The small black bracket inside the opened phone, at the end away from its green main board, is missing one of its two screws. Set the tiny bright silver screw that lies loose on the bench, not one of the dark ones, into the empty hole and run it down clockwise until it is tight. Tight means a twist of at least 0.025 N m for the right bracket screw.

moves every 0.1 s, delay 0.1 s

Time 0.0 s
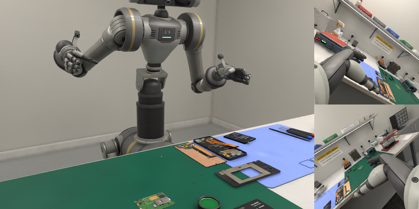C513 R436515465588532465463500407081t513490603i518589604m503590605r489590602l476588586e395528576 L575531502448518416417511554081t513510603i518411604m503411605r489410602l476412586e562558621

hold
Rm500499500
Ri498500500m500484499r500491501l500498501
Ri496500500m500463488r500464495l502480506
Ri496500500m501452468r502446473l505455497
Ri497500500m502464463r502456456l506448473
Rm502483472l504466460
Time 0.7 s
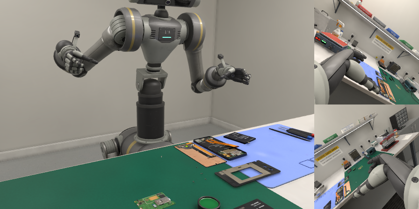C513 R436515465588532465463500407065t513490603i514589604m504545585r490544588l479555589e395528576 L575531502448518416417511554081t513510603i518411604m503411605r489410602l476412586e562558621

Rm501496488
Rm500499494l500500487
Rm500500496r500500498l501500498
Rr500500498l500500498
R501500498
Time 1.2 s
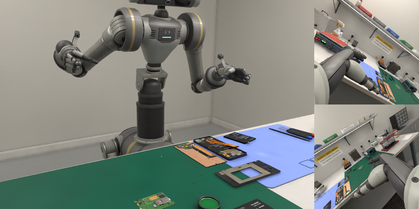C513 R436515465588532465463500407061t513489603i513589604m505537563r491533559l482532552e395528576 L575531502448518416417511554081t513510603i518411604m503411605r489410602l476412586e562558621

R503501496500499499500r500500498
R505501493500498498500e501508491
R507502490499497497500e503511484
R510502487499496497500r500500499e503513481
R513501485500496497500e503514477
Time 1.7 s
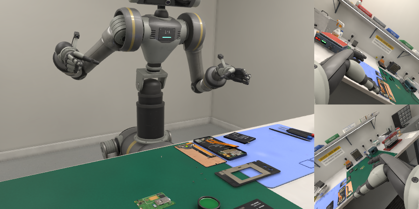C513 R439515462590529468467501406061t513489603i513589604m505537563r491533557l482532550e396531572 L575530502448518416417511554081t513510603i518411604m503411605r489410602l476412586e562558621

R515501483500495496500e503514474
R518500480499494496500e504514470
R520498478499494497500e505513466
R523497477499493497500e506512462
R526496475498492498500e508511459
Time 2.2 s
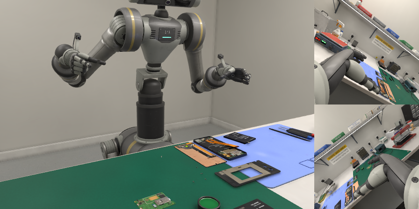C513 R448514452595522478477501403061t513489603i513589604m505537563r491533556l482532550e397538556 L575530502448517416417511554081t513510603i518411604m503411605r489410602l476412586e562558621

R529496474498491499500e509508456
R532495475497490501500e510506455
R536496476496489503500e512503454
R541498477495488505500e513500453
R544500480494487507500e515498454
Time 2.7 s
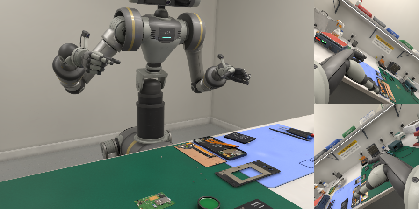C513 R466512438597523495496496400061t513489603i513589604m505537563r491533556l482532550e402542533 L575530502448518416417511554081t513510603i518411604m503411605r489410602l476412586e562558621

R547504482493486509500e516495455
R549506485491485511500e517491456
R548508488490485514500e517489458
R546509490489485515500e516486460
R542510491488485516500e515483462
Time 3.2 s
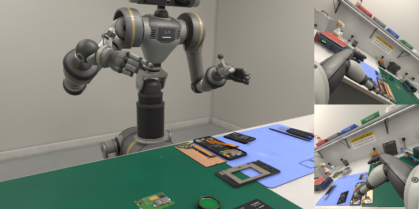C513 R491516430589543516526483405061t513489603i513589604m505537563r491533556l482532550e411539508 L575531502448518416417511554081t513510603i518411604m503411605r489410602l476412586e562558621

R537510492487485516500e514480465
R531510492487486517500e513478468
R525510491487487517500e511476471
R518511490487488517500e509475474
R512510488487490517500e508475477
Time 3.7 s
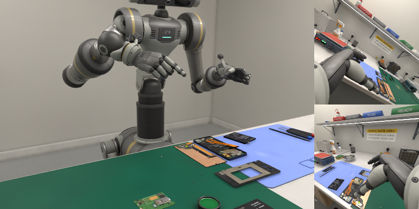C513 R508523426565573523556475421061t513489603i513589604m505537563r491533556l482532550e418528490 L575530502448518416417511554081t513510603i518411604m503411605r489410602l476412586e562558621

R506509487488491516500e506475480
R502508487489491516500e505476483
R498507486490492515500e504477485
R494505486491494514500e503478488
R491504486491495513500e501480491
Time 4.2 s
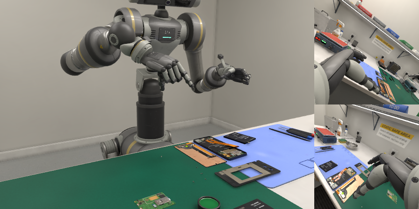C513 R509528419539591516574480436061t513489603i513589604m505537563r491533556l482532550e421515479 L575531502448518416417511554081t513510603i518411604m503411605r489410602l476412586e562558621

R490502487492495511500e501482492
R490502488494496510500e501484493
R490502489495497509500e500486495
R491501491496498507500e500489497
R493500493497498505500e500492498
